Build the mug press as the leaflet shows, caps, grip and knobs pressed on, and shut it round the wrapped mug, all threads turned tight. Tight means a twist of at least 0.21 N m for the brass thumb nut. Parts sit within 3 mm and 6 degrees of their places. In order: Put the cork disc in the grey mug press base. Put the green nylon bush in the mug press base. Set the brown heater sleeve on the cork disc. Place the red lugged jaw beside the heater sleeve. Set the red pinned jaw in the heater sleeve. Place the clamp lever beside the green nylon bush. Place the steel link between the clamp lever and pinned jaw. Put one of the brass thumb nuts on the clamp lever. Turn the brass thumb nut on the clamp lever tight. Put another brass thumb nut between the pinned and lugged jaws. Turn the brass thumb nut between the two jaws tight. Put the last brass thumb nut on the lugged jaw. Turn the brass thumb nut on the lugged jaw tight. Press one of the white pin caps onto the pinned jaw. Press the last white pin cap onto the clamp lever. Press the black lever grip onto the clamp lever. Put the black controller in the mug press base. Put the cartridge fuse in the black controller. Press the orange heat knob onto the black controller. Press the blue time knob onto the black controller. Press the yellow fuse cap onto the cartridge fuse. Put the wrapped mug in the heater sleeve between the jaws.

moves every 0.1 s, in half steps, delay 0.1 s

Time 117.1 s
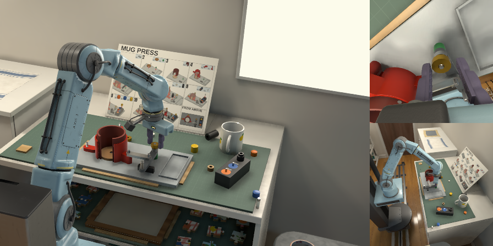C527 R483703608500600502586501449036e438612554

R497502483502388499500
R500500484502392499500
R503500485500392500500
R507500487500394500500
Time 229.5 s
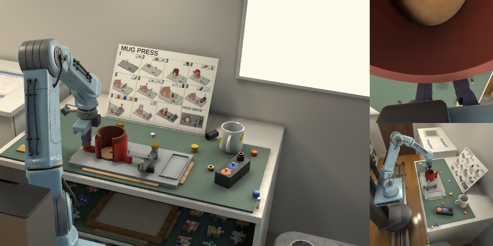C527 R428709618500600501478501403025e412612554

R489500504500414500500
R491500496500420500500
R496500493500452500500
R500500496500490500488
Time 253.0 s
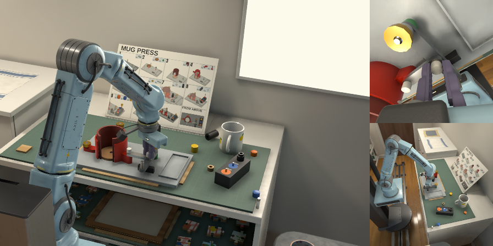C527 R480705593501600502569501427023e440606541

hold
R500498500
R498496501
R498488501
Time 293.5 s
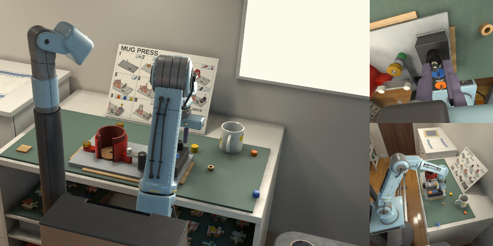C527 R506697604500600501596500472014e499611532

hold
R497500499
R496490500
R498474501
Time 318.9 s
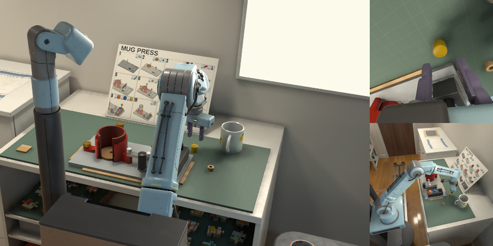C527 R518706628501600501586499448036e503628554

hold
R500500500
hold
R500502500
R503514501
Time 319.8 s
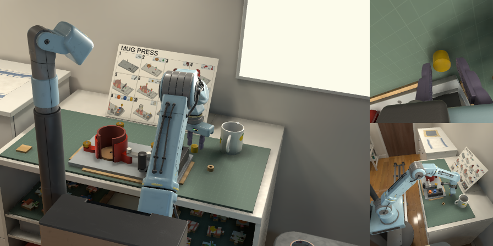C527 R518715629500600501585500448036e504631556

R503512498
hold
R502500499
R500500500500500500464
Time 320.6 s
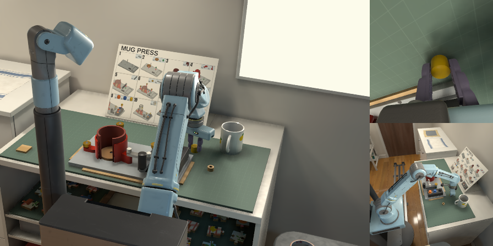C527 R519717628500600501585500448025e504631557

hold
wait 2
R500484500
R500464500
R499440498
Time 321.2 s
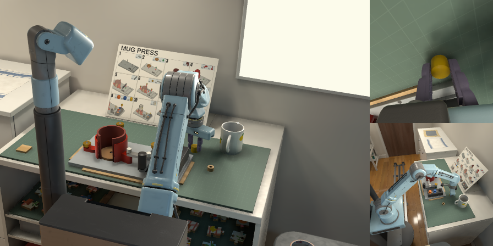C527 R519715628500600501585500448025e504630556

R497424495
R486420480
R475428459
R460442437
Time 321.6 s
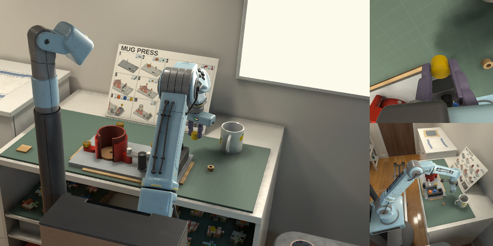C527 R517701626501600501585500448025e502625551

R452454424
R451464425498500501500
R459472436
R474492457
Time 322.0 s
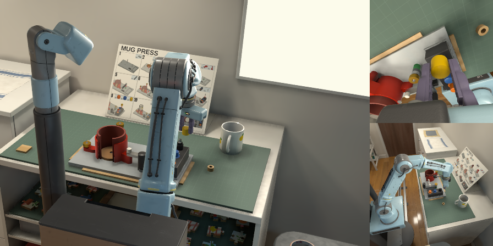C527 R508690611501600502585500448025e497613536

R489508481
R495510496
hold
R500500500
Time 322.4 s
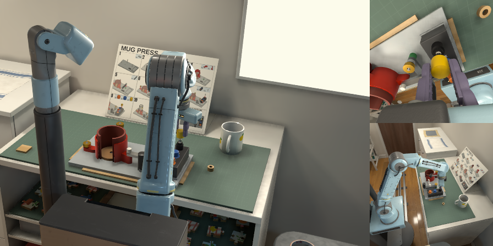C527 R505690605500600501585500448025e495610531

hold
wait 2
R500504500
R500508500
R501510502
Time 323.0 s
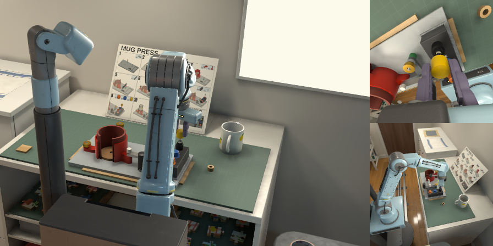C527 R505690605500600501585500448025e495610531

R503510501
R502510499
R500510500
R498510501
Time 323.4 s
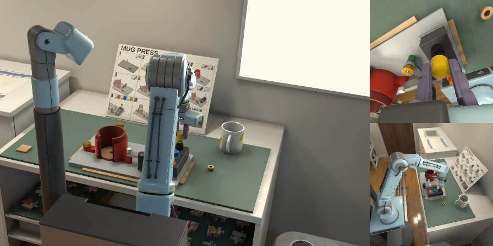C527 R505693605500600501585500448025e496610532

R500512500
R500510500
R500510500
R500510500
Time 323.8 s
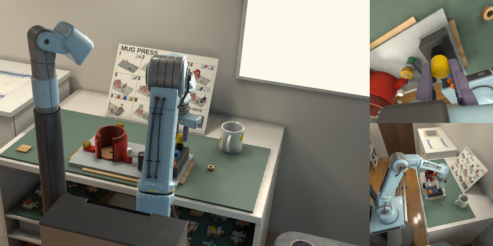C527 R505695606500600501585500448025e496611533

R500512500
R500512500
R500510500502500499500
R500510500
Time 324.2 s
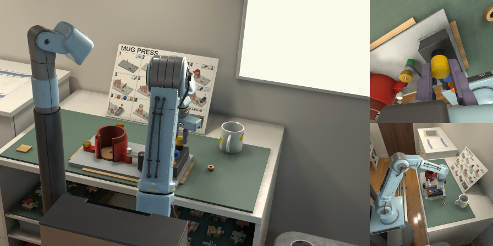C527 R505697606500600501585500448025e496611533

R501516502
R501520502
R500500500
hold
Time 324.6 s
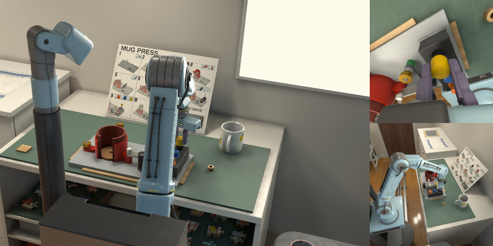C527 R505698606501600502585500448025e495611534

hold
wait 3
R501498502
hold
R500496500
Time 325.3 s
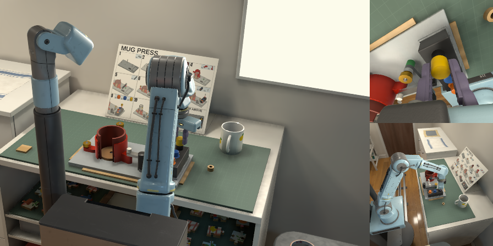C527 R505698606501600502585500448025e496611533

hold
hold
hold
R500500500
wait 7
R500500500500500500510
R500500500500500500505
hold
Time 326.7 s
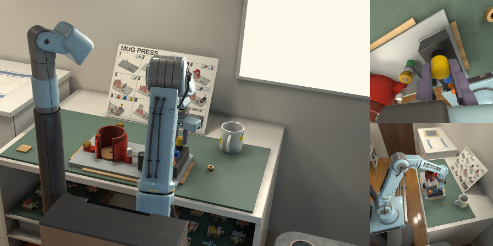C527 R505698606501600502585500448027e496611533

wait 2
R500498500
R499492503
R499478503
R501468502
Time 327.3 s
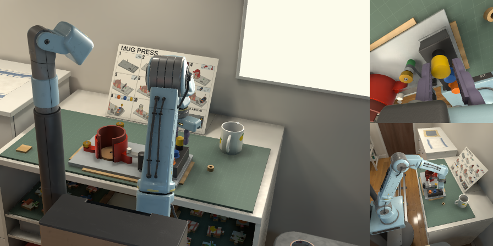C527 R505696606501600502585500448030e495611533

R512466509
R527472524
R555484545
R578494562498500501484
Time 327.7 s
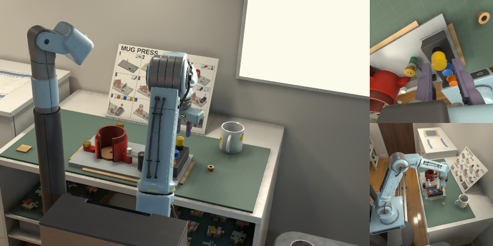C527 R508690609501600502585500448030e498613535

R589500572
R590500574
R589498572
R590498571
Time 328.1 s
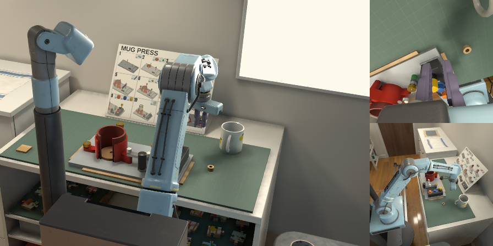C527 R525689623500600500585500448014e505621546

R578500562502498499500
R563502552
R542510534
R520518516
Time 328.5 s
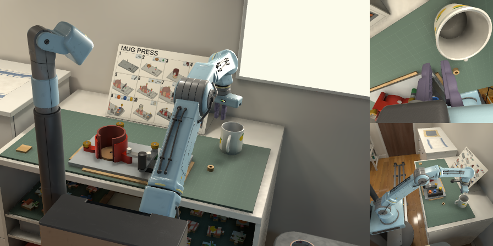C527 R542688636501600501586500448014e515638560

R506510506
hold
hold
hold
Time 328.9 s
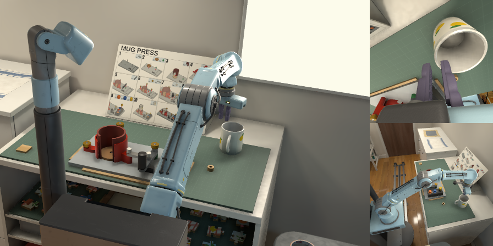C527 R545691639501600501586500448014e517642562

hold
R501512497500502500500
R503524496
R501530497
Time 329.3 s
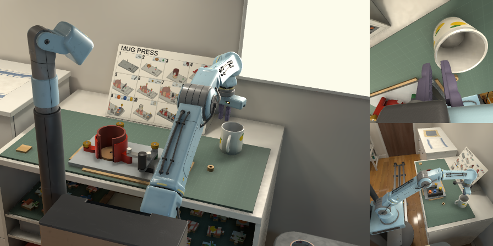C527 R545691638501600501585500448014e517642562

R500528500
R503520498
R507510496
hold
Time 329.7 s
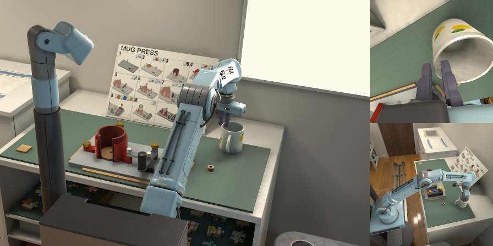C527 R545697638501600501585500448014e517642562

hold
R500500500500502500486
hold
hold
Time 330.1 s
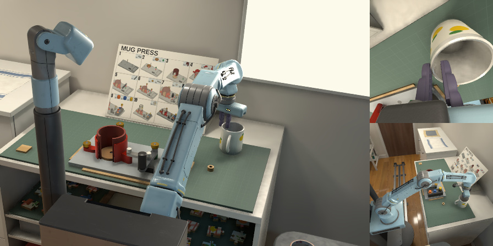C527 R546698638501600501585500447014e517642562

hold
hold
hold
hold
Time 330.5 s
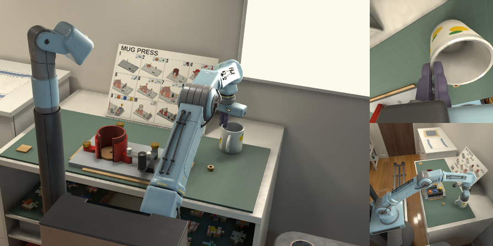C527 R546698638501600501585500447004e517642562

hold
R498482501
R498460501
R497430499
R489414497499498498500
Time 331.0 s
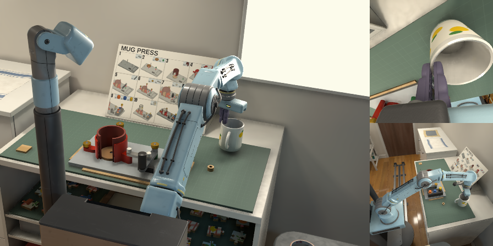C527 R546692638501600501585500447004e517641561

R461422492
R432442485
R405460478
R390474472
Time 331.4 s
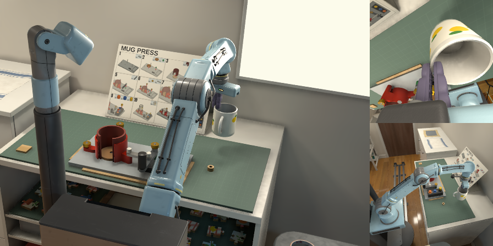C527 R535677635501600501585500447004e512636559

R386482472
R384482473
R383480472
R383480472
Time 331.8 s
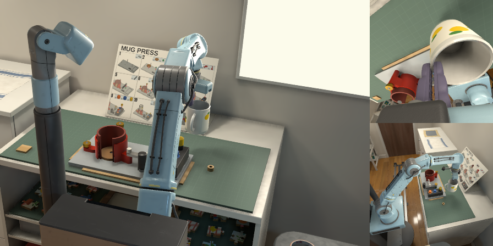C527 R510674629501600501585500447004e499624550

R386480472
R386482472
R383482472
R383482472
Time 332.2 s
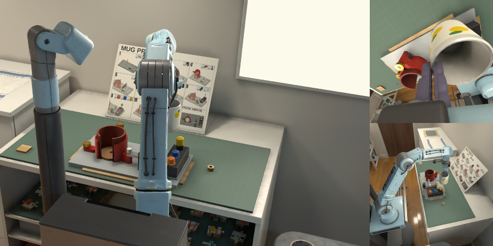C527 R485670623501600501585500447004e488617543

R383482472
R383480472
R384482473
R389484473
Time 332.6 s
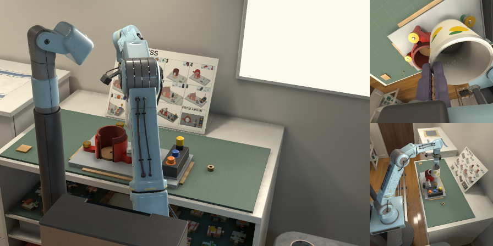C527 R457666616501600502585500447004e476615537

R404494476497498499500
R426508482
R460522490
R484526495500500500500
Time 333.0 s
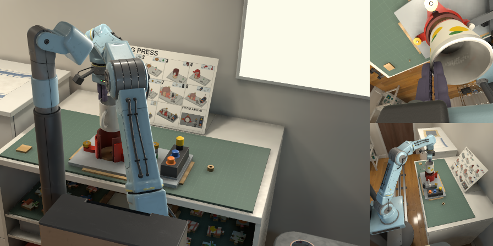C527 R441668612501600501585500448004e469616537

R497516499
hold
hold
hold
hold
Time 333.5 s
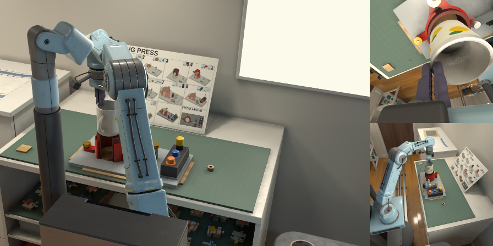C527 R440670612501600501585500448004e469616537

R505500502499498498500
R506502503498498497500
R506504503
R503506501499498498500
R503506501
